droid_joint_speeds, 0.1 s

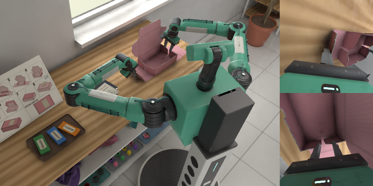R joints 97 39 -100 90 90 -77 -57, 671 -202 74, 15 4 -99, 93 32 15, 40. L joints 83 48 -91 113 85 -57 84, 556 107 38, 17 -47 -86, 28 -82 50, 0. Torso joints 540. Base. Camera -605 701 1293, 59 -33 -74, -44 -90 5

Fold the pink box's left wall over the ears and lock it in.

[-0.02, 0.00, -0.01, 0.01, -0.02, 0.03, 0.01, 0.62, 0.19, -0.16, -0.04, 0.02, -0.10, -0.19, 0.21, 1.00, 0.021, 0.000, 0.000, 0.00]
